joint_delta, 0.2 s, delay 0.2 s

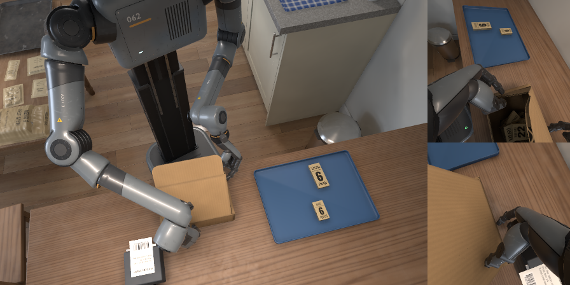R joints 38 37 -57 72 71 -74 16, 499 -182 109, -70 -3 -71, 66 35 -67, 56, tips 17 -3 124, 28 94 125, 6 44 75, -13 40 67. L joints -11 15 -51 103 -25 -64 150, 429 23 132, 46 -61 -65, -30 -79 54, 4, tips 16 -30 124, 24 -57 125, 6 -45 65, -13 -42 58. Torso joints 880. Base. Camera 786 -188 1147, -43 21 -88, 48 87 -3

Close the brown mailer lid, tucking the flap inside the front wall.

R499501500503499500502497t501503500i500500500m500500500r500500500 L439600490582469583486512t501506500i501488500m500500509r500502509 T498 B500500500
